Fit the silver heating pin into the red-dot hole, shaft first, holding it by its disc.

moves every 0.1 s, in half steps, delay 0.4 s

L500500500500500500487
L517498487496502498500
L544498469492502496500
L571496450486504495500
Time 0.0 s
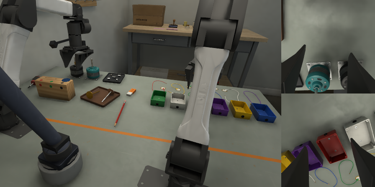C529 R558575389498600498407499537075 L421578445500600499407501538075

L588496435484506495500
L596496428482506495500
L599498424482506495500
L601502424482506495500
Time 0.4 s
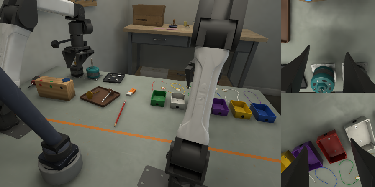C529 R558575389498600498407499537075 L426578441502600496408503539062

L599508426482506495500
L592518433480506493500
L582530443481506491500
L559540455482508493500
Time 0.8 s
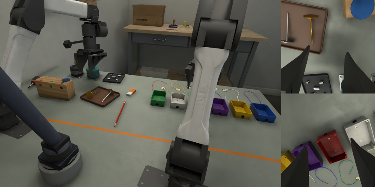C529 R558575389498600498407499537075 L445577427505599485410511542062

L532544472486508497500
L511536483488506499500
L503522488
hold
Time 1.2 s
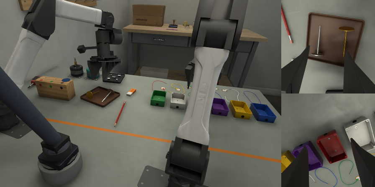C529 R558575389498600498407499537075 L461581416510596473413521544062

hold
L509518511500494500500
L519528525502490500488
L524540531504488500500
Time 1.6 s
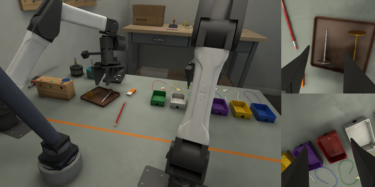C529 R558575389498600498407499537075 L464586413510594469414524545062

L526544536504486500500
L524544533504486500500
L522544531504488500500
L517536525
L511526519
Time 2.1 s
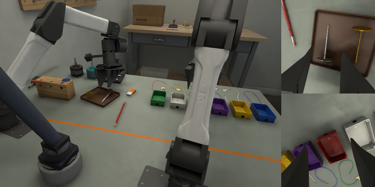C529 R558575389498600498407499537075 L467590416511595470412524542050

hold
hold
hold
L506506498
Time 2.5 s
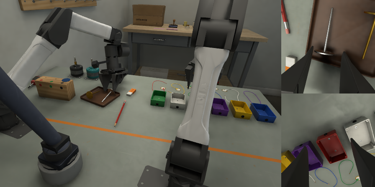C529 R558575389498600498407499537075 L471597421514595473410523536050

L513504491500500502500
L510504493
hold
L502504498500500500460
L502504498500500500460
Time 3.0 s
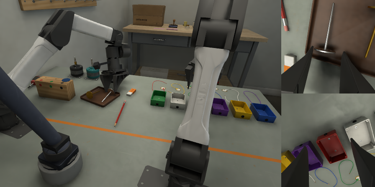C529 R558575389498600498407499537075 L472598421514595473410523536050

L502506496498500502460
L500504496498500502490
L502504498500500502490
L502504498500500500490
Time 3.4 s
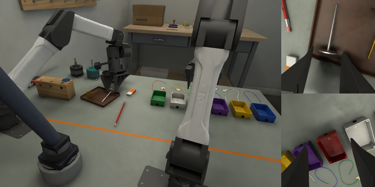C529 R558575389498600498407499537075 L473598421514595473410523536050

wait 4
R484494503506490502500 L498486496506500498500
R465486508510480505500 L494466496514502495500
R447476509516470507500 L488442495523502491500
R437470510518464507500 L488426499529502488500
R429468510520462507500 L482420499533504486500
